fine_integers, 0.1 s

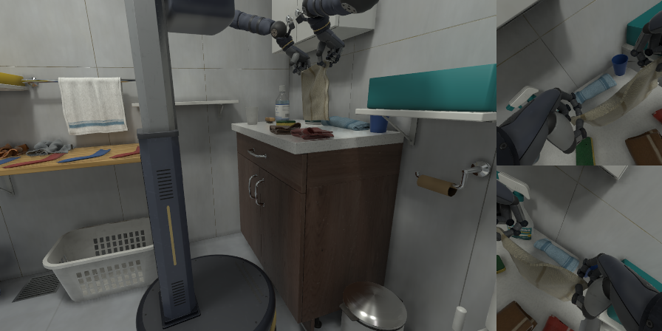R 518 -21 1105, -2 14 -99, 100 -3 -3, 0, tips 19 39 106, 22 53 107, 6 45 63, -10 43 56, -22 42 51. L 536 163 1097, -12 -17 -98, -98 18 8, 0, tips 18 -38 107, 22 -54 107, 6 -45 63, -10 -43 56, -22 -42 51. Base. Camera -162 -812 1000, 38 89 -26, 91 -41 -3
51831,-2119,110522,-21703,-20991,-1240,0,1855,3853,10580,2185,5311,10724,649,4473,6253,-1002,4274,5575,-2182,4193,5051,53569,16323,109730,18883,-22545,839,0,1823,-3830,10675,2213,-5352,10736,633,-4468,6296,-1002,-4303,5600,-2177,-4151,5109,0,0,0

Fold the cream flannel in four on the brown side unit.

51971,-2198,110148,-21386,-21442,-573,0,1828,4701,10135,2095,4485,10226,649,4476,6247,-1053,4230,5628,-2112,4111,5119,53670,16336,109074,18829,-22490,1023,0,1837,-4843,10094,2096,-4561,10290,633,-4452,6318,-993,-4263,5591,-2141,-4150,5109,0,0,0
